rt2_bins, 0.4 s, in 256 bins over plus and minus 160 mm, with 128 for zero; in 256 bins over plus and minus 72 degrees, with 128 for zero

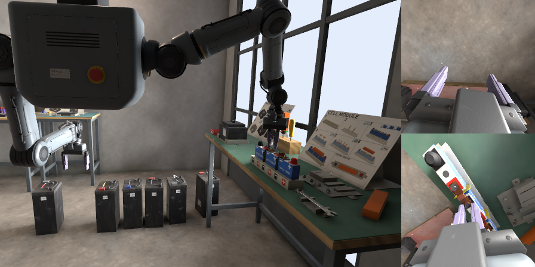R 223 -676 942, 0 0 -100, -27 -96 0, 16. L 454 259 751, 0 0 -100, 0 -100 0, 94. Base. Camera -770 -295 1175, 98 -7 -19, -6 -100 3

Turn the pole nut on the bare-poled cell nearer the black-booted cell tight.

0 129 123 128 128 128 220 212 128 128 128 128 128 128 0 128 128 128
